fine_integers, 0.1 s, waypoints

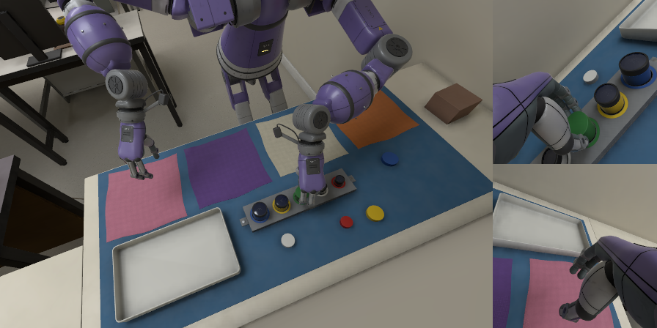R 328 -485 139, 0 1 -100, 84 -54 0, 50, tips 15 14 125, 24 79 126, 6 79 126, -10 40 66. L 547 -110 53, 1 -2 -100, -95 31 -2, 32, tips 15 -21 124, 23 -68 125, 5 -67 124, -10 -43 56. Base. Camera 773 -317 674, -52 13 -84, 37 93 -9
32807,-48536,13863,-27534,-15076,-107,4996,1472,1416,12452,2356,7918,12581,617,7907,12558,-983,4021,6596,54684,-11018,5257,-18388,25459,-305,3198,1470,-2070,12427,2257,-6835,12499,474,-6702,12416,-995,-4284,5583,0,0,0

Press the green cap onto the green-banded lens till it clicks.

32870,-48541,13839,-27498,-15126,-63,5025,1478,1423,12453,2354,7923,12579,614,7910,12554,-990,4064,6572,54681,-11015,5781,-18394,25438,-304,1741,2007,-6246,10839,2095,-4751,11816,536,-4832,11645,-992,-4247,5616,-22,20,1
